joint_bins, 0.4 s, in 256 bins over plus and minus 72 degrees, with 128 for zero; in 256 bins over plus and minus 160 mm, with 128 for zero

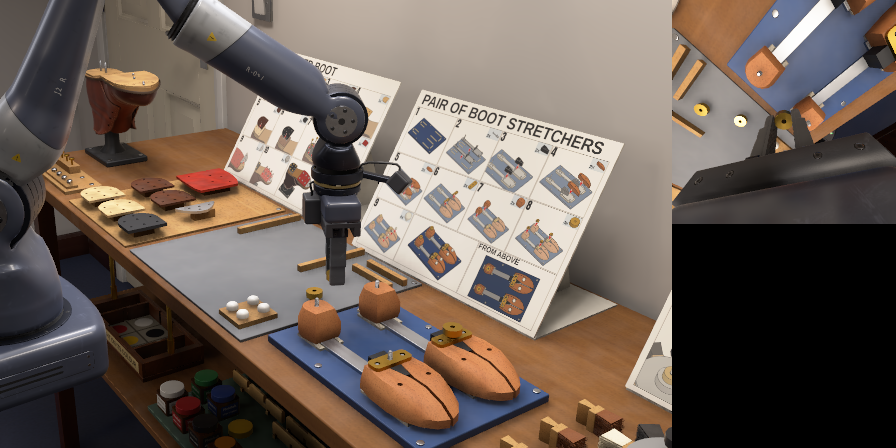R joints 33 35 89 0 57 -4, 434 -244 90, 0 0 -100, -49 -87 0, 23. Torso joints 456. Base. Camera -248 -1079 577, 59 72 -36, 78 -63 2

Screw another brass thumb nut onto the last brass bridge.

135 134 119 127 132 70 1 128 128 128 128
